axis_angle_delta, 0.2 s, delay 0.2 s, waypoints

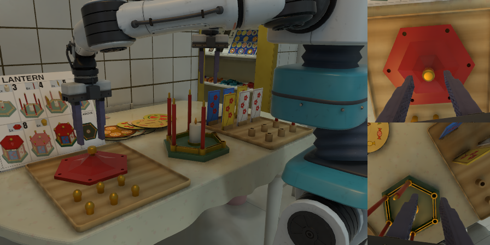R 504 -110 234, 1 0 -100, -71 -71 -1, 40. L 561 353 102, 0 0 -100, 0 -100 0, 56. Base. Camera -203 745 391, 67 -69 -28, -71 -70 1

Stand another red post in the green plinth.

right position: -5.5 -8.2 -0.3; rotation: -0.39 0.79 0.47 0.8
left position: 0.0 0.0 0.0; rotation: -0.93 -0.37 0.08 0.3
base: 0.0 0.0 0.0
